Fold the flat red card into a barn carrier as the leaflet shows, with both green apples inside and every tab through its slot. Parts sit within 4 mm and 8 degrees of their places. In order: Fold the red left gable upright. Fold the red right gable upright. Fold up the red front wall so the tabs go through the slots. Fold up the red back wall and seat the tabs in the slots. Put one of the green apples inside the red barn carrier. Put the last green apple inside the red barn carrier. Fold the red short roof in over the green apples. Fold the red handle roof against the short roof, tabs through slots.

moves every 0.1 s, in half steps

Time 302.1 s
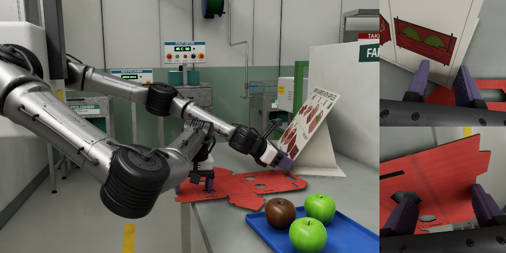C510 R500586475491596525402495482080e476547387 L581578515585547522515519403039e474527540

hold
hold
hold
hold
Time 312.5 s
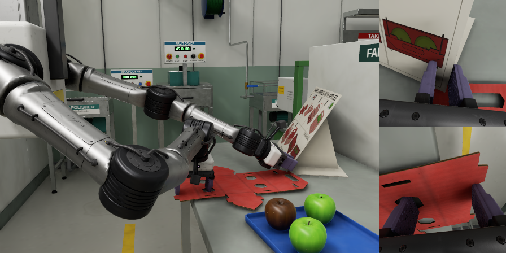C510 R500586474491596525402496481080e475547386 L584580513586547521514519403021e473529532

hold
hold
hold
hold
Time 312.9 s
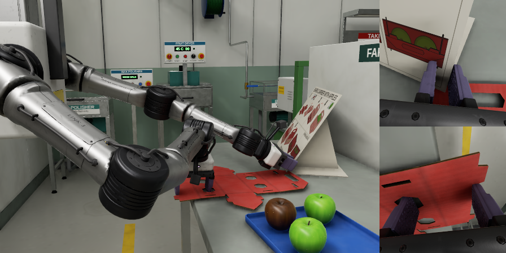C510 R500586474491596525402496481080e475547386 L584580513586547521514519403021e473529532

hold
hold
hold
hold
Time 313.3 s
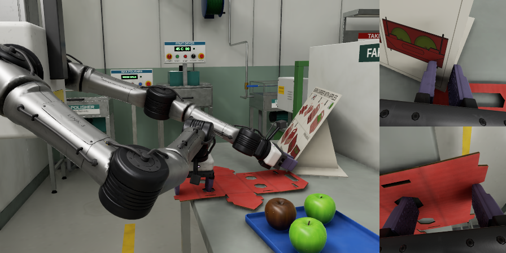C510 R500586474491596525402496481080e475547386 L584580513586547521514519403021e473529532

hold
hold
hold
hold
